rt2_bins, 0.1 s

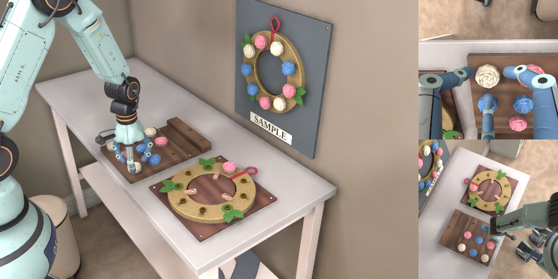R 297 214 29, 0 0 -100, 18 98 0, 53, tips 0 -35 146, 30 17 146, -30 17 146. Base. Camera 253 -860 790, 22 81 -55, 96 -27 -2

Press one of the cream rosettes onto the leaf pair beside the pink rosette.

0 128 128 125 128 128 128 171 128 130 128 127 127 128 129 127 128 128 128 128
